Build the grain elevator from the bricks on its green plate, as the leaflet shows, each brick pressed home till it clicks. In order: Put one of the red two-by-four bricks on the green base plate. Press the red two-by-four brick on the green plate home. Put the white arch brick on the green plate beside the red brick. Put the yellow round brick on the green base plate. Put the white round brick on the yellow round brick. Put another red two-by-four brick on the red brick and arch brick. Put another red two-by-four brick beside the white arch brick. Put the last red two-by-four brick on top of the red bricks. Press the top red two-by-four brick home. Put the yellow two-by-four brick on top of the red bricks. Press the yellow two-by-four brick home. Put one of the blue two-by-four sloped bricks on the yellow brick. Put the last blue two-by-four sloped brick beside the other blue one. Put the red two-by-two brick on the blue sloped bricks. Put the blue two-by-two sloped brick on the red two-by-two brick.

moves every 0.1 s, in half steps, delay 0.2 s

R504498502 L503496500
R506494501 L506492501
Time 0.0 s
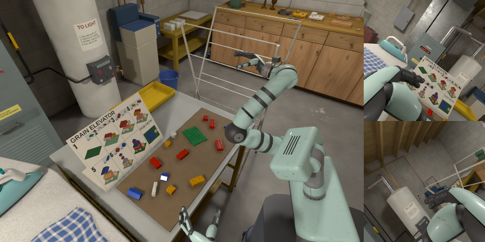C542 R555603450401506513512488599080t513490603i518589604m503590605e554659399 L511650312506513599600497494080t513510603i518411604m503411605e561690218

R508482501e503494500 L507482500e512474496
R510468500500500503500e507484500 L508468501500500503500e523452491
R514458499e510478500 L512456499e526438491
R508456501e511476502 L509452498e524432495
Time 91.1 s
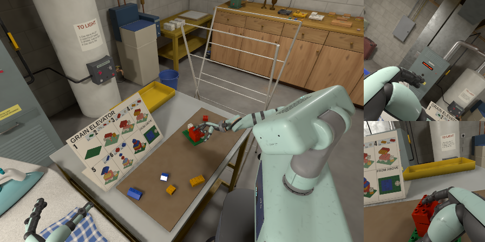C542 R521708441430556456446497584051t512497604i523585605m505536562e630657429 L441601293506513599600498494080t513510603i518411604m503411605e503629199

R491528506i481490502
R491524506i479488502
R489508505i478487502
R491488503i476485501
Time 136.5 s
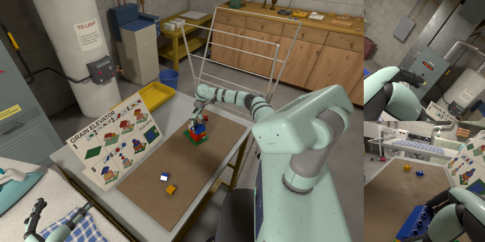C542 R520704451530584455417499444037t515506605i514575607m505537553e584657448 L441602293506513599600498494080t513510603i518411604m503411605e503629199

R504532501
Rt499531495i500472498
R506526499t499511500i499490501m500500501
R508522496t499499500i499500500
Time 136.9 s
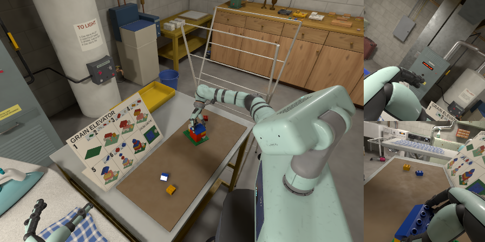C542 R519704451529584455417499444037t518505605i516575607m505537551e583658448 L441602293506513599600498494080t513510603i518411604m503411605e503630199

R508514496t499498500i499500500m500500501
R508506496t499498500i499500500m500501501
R509492494t499498500i499500500
R509482494
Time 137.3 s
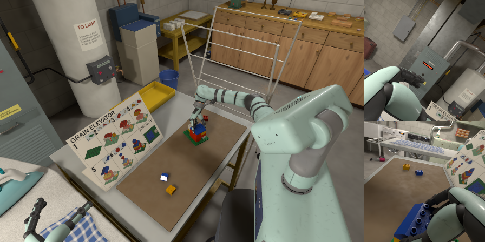C542 R519705451530584455417499444041t518503605i516578607m505536550e584657448 L440602294506513599600497494080t513510603i518411604m503411605e503630199

R505484496
hold
R501496498
hold
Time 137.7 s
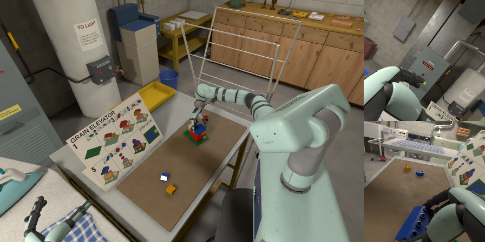C542 R520703451531584455417500444044t517501605i515579607m505537551e585655448 L440602294506513599600498494080t513510603i518411604m503411605e504629199

hold
R507498493
R511500488t496502500i498503499m500500511
R507500490t496504500i498501499
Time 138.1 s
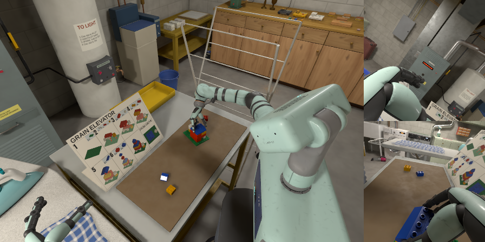C542 R520703451531584455417500444044t517501605i515579607m505537551e585655448 L440602294506513599600497494080t513510603i518411604m503411605e504629199

hold
Ri499499499
Rt499498500i499498499
Ri499498500
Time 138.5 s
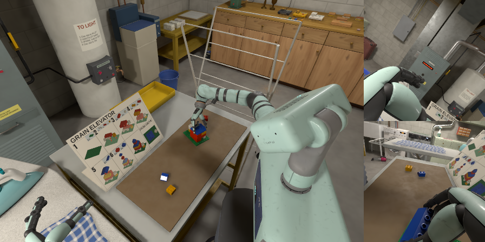C542 R521703449531584455417500444042t514503605i513580606m505536561e587655448 L440602294506513599600498494080t513510603i518411604m503411605e504629199

Ri499496500
Rt500499500i500496500
Rt500499500
Rt500507500i501495500
Rt501524499i502479499m500500498
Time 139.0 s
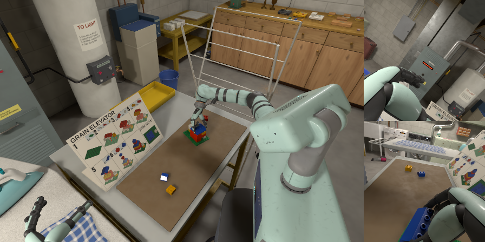C542 R521703449531584455417500444043t513501605i512576606m505537562e587655448 L440602294506513599600497494080t513510603i518411604m503411605e504629199

Rt502539494i503464494m500500497
R503498499t503540492i504460492
R503504499t503541490i504459489m500500497
R501512498m500500497
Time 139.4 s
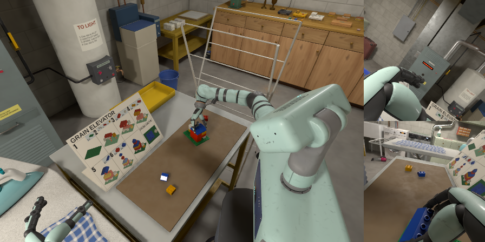C542 R521703449531584455417500444038t513504605i513574606m505537561e587655448 L440602294506513599600497494080t513510603i518411604m503411605e504629199

R502518497
R502526497i490473491m501500497
R495534497t502535490i492494498
R492542497i493496499m500500498
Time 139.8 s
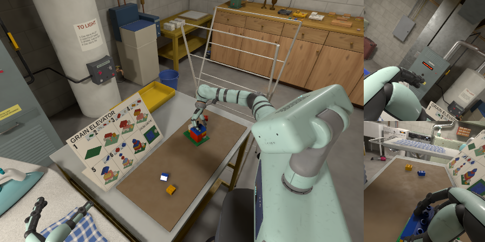C542 R522704449531584455417500444018t514510605i524546602m505537557e587656448 L441601294506513599600498494080t513510603i518411604m503411605e503629199

R488504507498500499500t505534490i496493498m500500498 B500500500
Rm500500498
Rt506534484i501479488m500500498
Rt504524488i502481489m500501498
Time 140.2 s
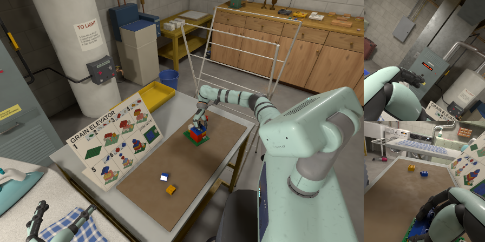C542 R523703448531584455418500443003t511525603i517544601m505537555e586656448 L442602292506513599600498494080t513510603i518411604m503411605e503630199

hold
Rt505525487i503480488
R502500501t506526485i504480487
R501498498
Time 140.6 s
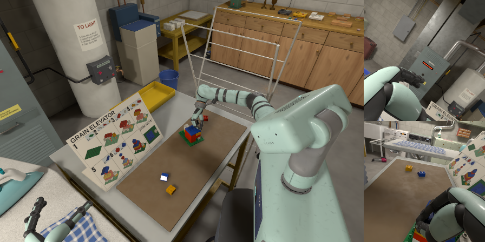C542 R521704450531584454418499443000t511536600i516540600m505538553e586656448 L440602294506513599600498494080t513510603i518411604m503411605e503630199

Ri504483488m500500499
Ri503490494m500500499
Rt507519488i502491494
R503496499t508519489i502490494
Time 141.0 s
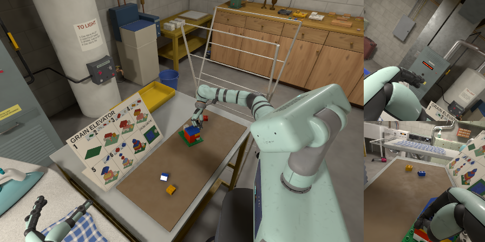C542 R521704450531584454418499443000t509543598i517530595m505538553e587656448 L440602294506513599600497494080t513510603i518411604m503411605e503629199

Rt507516491i502492494
Rt506511495i501495497m500499500
hold
Rt505505498i500501501m500500499
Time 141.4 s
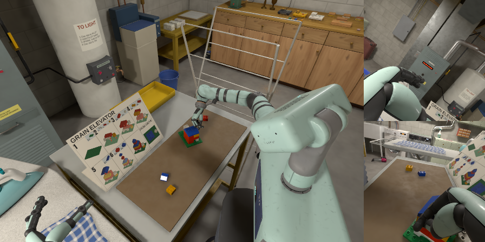C542 R522704450531584454418499443000t510550594i518525593m505539552e587656448 L440602294506513599600498494080t513510603i518411604m503411605e503629199

Rt504499501i499506504m500500498
Rt503493504i498511507m500501498
Rt503486506i498516508
Rt502483507i498519508m500499499
Rm500498501
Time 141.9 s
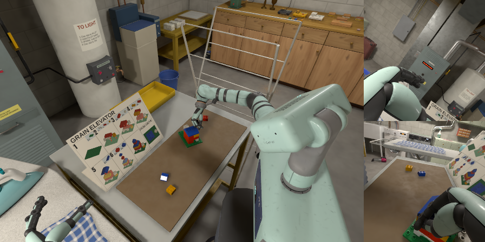C542 R522704450531584454418499443000t509548597i517530597m505540552e587656448 L440602294506513599600497494080t513510603i518411604m503411605e503629199

Rm500497503
Ri499512504m500498504
Rm500499504
hold
